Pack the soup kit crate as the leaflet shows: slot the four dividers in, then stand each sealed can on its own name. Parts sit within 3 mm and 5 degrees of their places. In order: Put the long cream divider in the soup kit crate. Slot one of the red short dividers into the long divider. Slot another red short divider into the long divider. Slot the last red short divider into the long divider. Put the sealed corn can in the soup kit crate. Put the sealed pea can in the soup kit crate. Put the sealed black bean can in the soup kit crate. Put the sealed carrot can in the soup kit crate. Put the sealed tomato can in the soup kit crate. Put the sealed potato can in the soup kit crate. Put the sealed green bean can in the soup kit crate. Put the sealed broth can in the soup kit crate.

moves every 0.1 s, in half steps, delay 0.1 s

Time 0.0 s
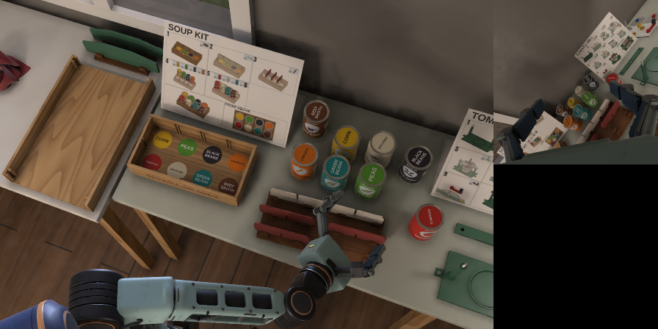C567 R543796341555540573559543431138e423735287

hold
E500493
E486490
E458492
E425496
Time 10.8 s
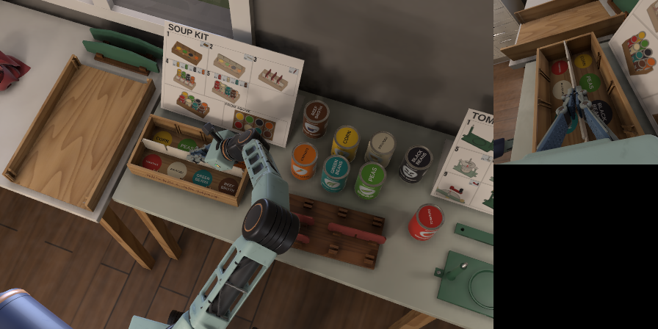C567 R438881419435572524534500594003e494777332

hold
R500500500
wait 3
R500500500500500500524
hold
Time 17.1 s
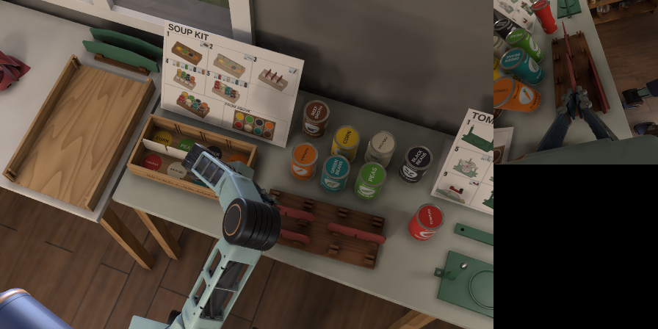C567 R495871376565574483475500403003e485766330

R432450524499454498500e470462477
R411462536499450498500e464470490
R401472543500450500500e464478500
R403480546500450500500e467486505
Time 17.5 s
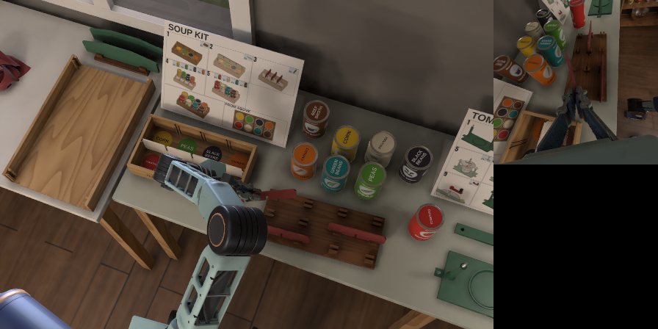C567 R477860383568573510514500401003e477756324

R404490551500450500500e473496511
R402496555500450500500e475502517
R402500555501452502500e479506519
R405502552501452502500e483508521
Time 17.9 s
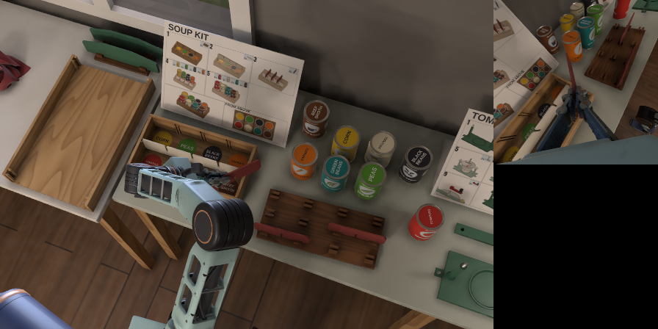C567 R456859395560573533549500413003e471756328

R403504553501452502500e484510523
R403504556501452502500e484514523
R403504556501452502500e486516522
R406504554500452500500e490518521
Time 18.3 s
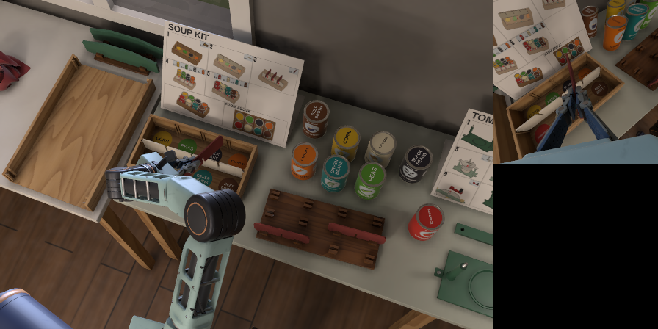C567 R437860405546573550574500432003e468759332

R413506550500454500500e493518522
R421510544501460502500e496518519
R434510538501466502500e497518517
R453508527501476502500e501514512
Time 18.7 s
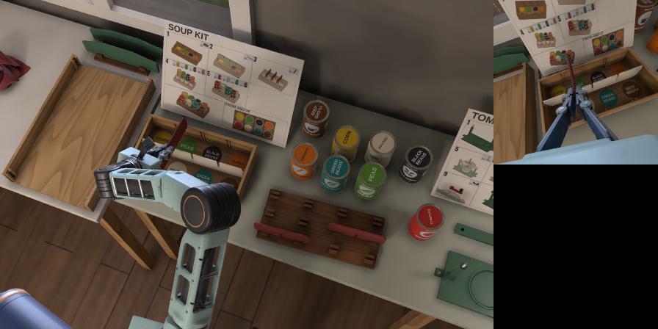C567 R419862415529573562591499458003e465763337

R478504515501488502500
hold
R502500499
hold
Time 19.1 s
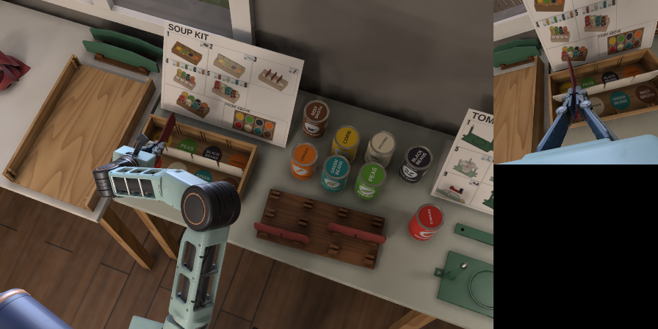C567 R414862418523573564594500466003e465765339

hold
R498504497
R495510496
R496516498
R500520500
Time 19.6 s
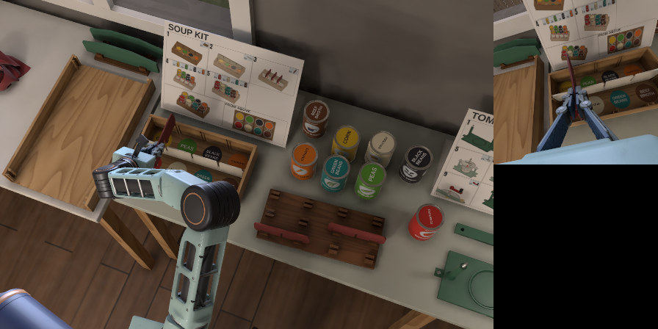C567 R414864417523573564594500466003e464766340

R503524501
R500530500
R497538499
R500546500
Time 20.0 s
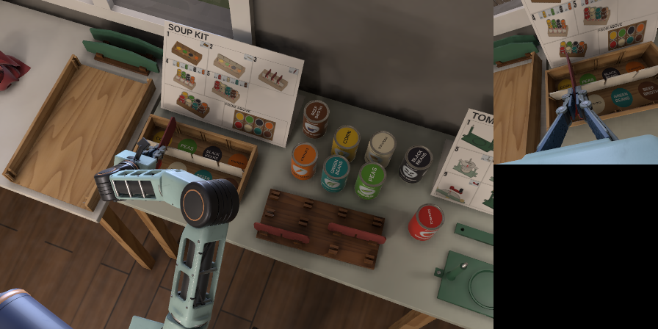C567 R414870417523573564594500466003e464769343

R500546500498500501500
R500544500
R499536498
R500524500
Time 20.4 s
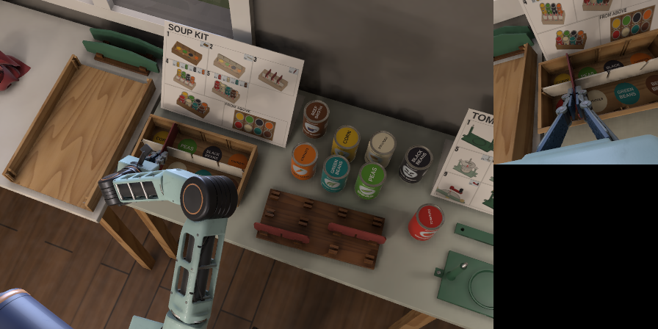C567 R414878417523574564594500466003e463774347

R500512500
hold
hold
R500500500
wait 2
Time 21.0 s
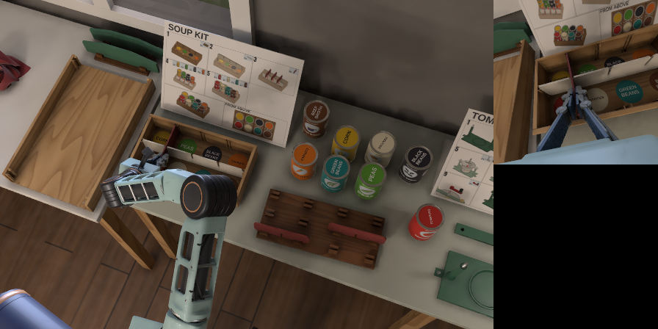C567 R414881417523573564594500466003e463775348

hold
R500502500500500500524
hold
hold
hold
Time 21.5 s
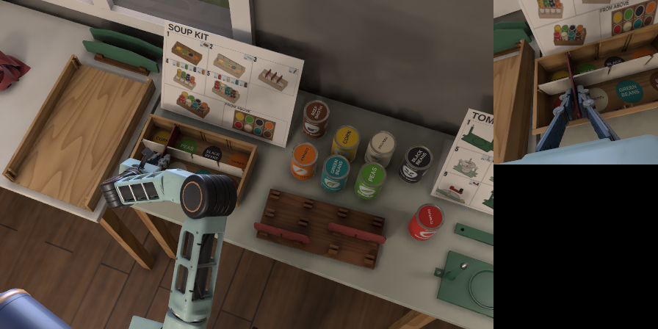C567 R414882417523573564594500466018e462776348

hold
hold
R500492500
R499466496
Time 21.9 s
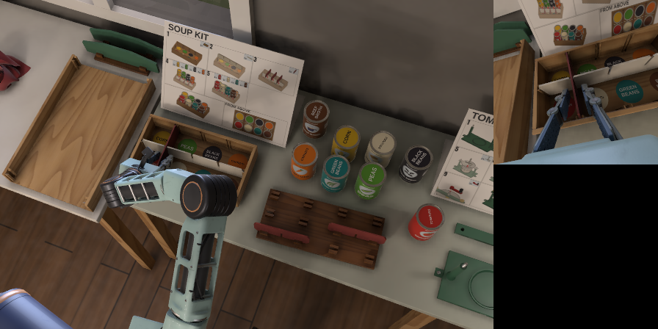C567 R414881417523573564594500466030e462775348

R501442487500506500500
R514436478500522500500
R532446469499540498500
R555462456499548498500e492478484
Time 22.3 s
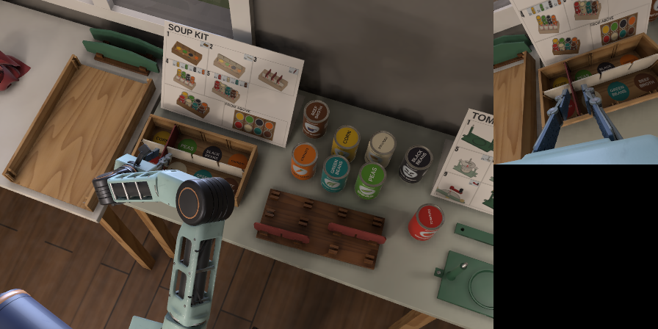C567 R416870414530573561590500456030e462768343

R573474443500552500500e503480483
R585486440500552500500e508482483
R586494442499552498500e512486485
R588500440497550499500e517490486
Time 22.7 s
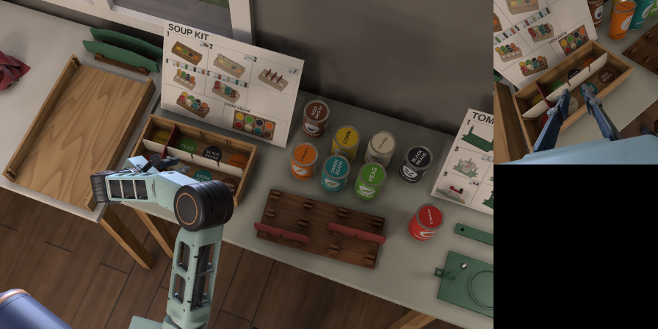C567 R431865402550574546567501426030e462763339

R588502440497550499500e522492485
R588502440499550498500e522492483
R587502439499550498500e524492481
R585500440500548500500e528492481
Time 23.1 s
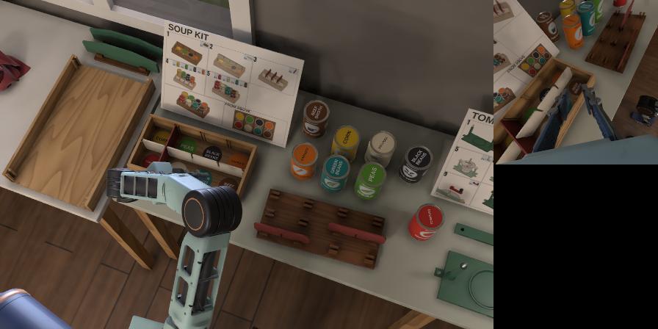C567 R452865387564574522532500405030e468760334

R585502440500548500500e531492479
R585502440499548498500e530492477
R582500442497546499500e531494474
R575500447498544501500e531494474
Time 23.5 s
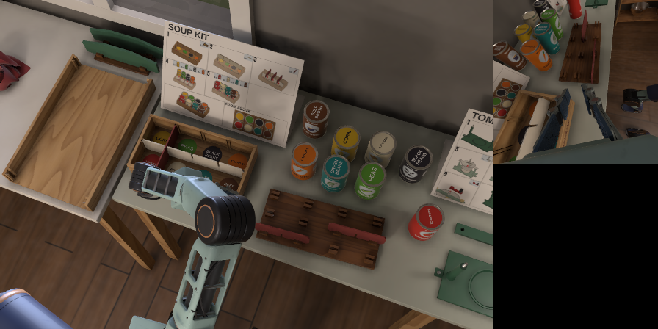C567 R470865375567574499498500400030e474758328

R570500453500540500500e529496478
R556500462500532500500e524498481
R544500468500526500500
R524500481499514498500
